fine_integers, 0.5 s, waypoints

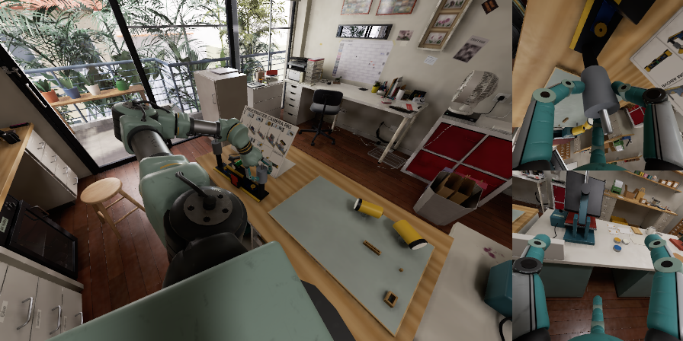R 272 -543 280, 95 10 -29, 2 -97 -25, 142, tips 0 -82 147, 71 41 147, -71 41 147. L 301 582 167, 42 -6 -91, 12 99 -1, 46, tips 0 31 146, 26 -14 146, -28 -15 145. Base. Head 66 41. Camera 56 78 672, 30 69 -66, 92 -40 0
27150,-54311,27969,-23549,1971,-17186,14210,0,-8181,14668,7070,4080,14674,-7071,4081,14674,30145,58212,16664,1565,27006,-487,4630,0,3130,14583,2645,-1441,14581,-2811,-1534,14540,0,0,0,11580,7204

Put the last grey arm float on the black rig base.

27125,-54318,27964,-23539,1986,-17179,14210,0,-8180,14669,7068,4079,14675,-7068,4079,14675,30140,58199,16444,1557,27011,-473,5307,0,3563,14592,3048,-1625,14584,-3134,-1736,14547,-3,-7,0,11578,7204
